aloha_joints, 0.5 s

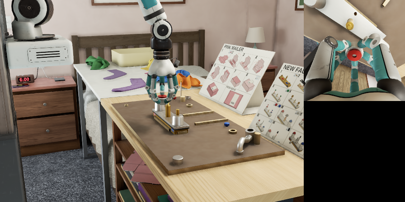R joints 14 34 122 -1 24 99, 477 -107 131, 0 -1 -100, -38 -92 1, 35, tips 0 -26 146, 25 -8 146, 15 21 145, -14 20 146, -24 -7 146. Torso joints 836. Base. Camera 5 -1262 457, 34 90 -26, 93 -36 -2
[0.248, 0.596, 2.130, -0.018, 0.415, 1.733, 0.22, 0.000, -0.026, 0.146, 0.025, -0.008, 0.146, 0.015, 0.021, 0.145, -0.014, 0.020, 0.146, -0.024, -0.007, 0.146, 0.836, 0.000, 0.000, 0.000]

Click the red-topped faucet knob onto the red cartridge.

[-0.007, 0.599, 2.071, -0.008, 0.471, 1.960, 0.13, 0.000, 0.004, 0.127, -0.013, 0.005, 0.117, -0.008, -0.011, 0.118, 0.009, -0.014, 0.115, 0.015, 0.003, 0.117, 0.836, 0.000, 0.000, 0.000]
